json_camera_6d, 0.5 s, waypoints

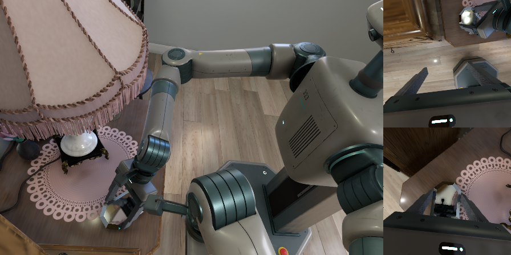R -226 255 717, -50 74 45, -63 -66 40, 91. L -10 257 500, -19 63 75, -1 -77 64, 128. Camera 766, 19 -63 -75
{"right": {"position": [-0.226, 0.255, 0.717], "rotation": [-0.591, 0.083, -0.802, -0.634, -0.664, 0.398], "gripper": 0.091}, "left": {"position": [-0.010, 0.257, 0.500], "rotation": [-0.983, -0.115, -0.146, -0.005, -0.767, 0.641], "gripper": 0.128}}

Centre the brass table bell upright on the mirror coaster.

{"right": {"position": [-0.228, 0.260, 0.723], "rotation": [-0.592, 0.085, -0.802, -0.634, -0.663, 0.398], "gripper": 0.106}, "left": {"position": [-0.010, 0.257, 0.500], "rotation": [-0.982, -0.116, -0.147, -0.006, -0.767, 0.642], "gripper": 0.128}}
